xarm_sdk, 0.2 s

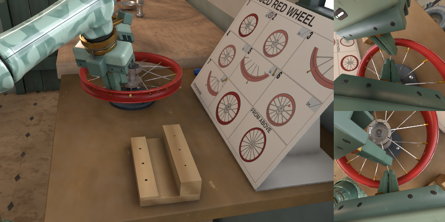R 540 130 75, 3 34 -94, 100 -8 0, 2. L 542 167 81, 45 -48 -75, -79 18 -59, 0. Base. Camera 806 -490 406, -19 84 -50, 97 24 3
right.set_servo_cartesian([539.7, 130.1, 75.4, 179.7, -20.1, 85.7])
right.set_gripper_position(19)
left.set_servo_cartesian([542.4, 167.2, 80.6, -142.0, -17.4, -116.3])
left.set_gripper_position(2)
base.move(0.0, 0.0, 0.0)

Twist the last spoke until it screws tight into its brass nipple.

right.set_servo_cartesian([539.8, 129.5, 74.5, 179.7, -20.1, 85.7])
right.set_gripper_position(0)
left.set_servo_cartesian([543.2, 166.0, 80.6, -135.6, -15.1, -119.6])
left.set_gripper_position(118)
